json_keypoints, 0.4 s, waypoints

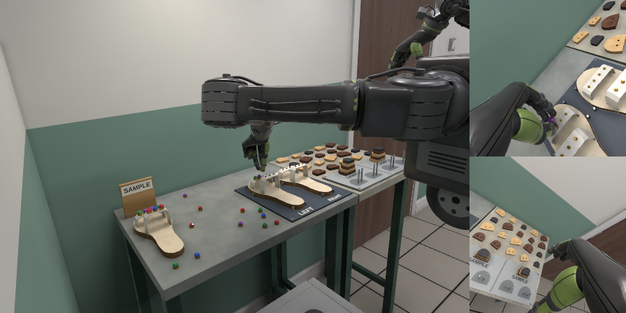R 395 -272 350, 0 0 -100, 100 0 0, 96, tips 15 -12 123, 21 106 124, 4 106 125, -13 107 122, -28 104 102. L 539 218 86, -2 -2 -100, -99 17 2, 6, tips 15 -36 125, 23 -57 125, 6 -57 125, -10 -41 60, -22 -41 55. Camera -267 688 424, 86 -40 -30, -44 -90 -7
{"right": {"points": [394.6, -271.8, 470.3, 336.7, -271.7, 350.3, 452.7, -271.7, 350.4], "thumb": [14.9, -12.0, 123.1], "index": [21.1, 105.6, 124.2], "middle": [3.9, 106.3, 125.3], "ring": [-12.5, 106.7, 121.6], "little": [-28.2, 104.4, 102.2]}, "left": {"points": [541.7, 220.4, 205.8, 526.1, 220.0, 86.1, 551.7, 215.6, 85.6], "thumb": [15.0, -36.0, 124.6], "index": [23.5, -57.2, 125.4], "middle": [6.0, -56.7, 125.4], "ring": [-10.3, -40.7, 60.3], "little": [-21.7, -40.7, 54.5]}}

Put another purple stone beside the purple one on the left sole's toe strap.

{"right": {"points": [394.6, -271.5, 470.2, 336.7, -271.3, 350.1, 452.7, -271.3, 350.2]}, "left": {"points": [543.3, 215.5, 193.4, 531.0, 214.3, 73.6, 551.1, 210.8, 73.3], "thumb": [15.2, -41.3, 123.2], "index": [22.8, -54.2, 124.3], "middle": [5.9, -54.0, 124.3], "ring": [-10.5, -40.9, 60.3], "little": [-21.3, -39.9, 55.2]}}
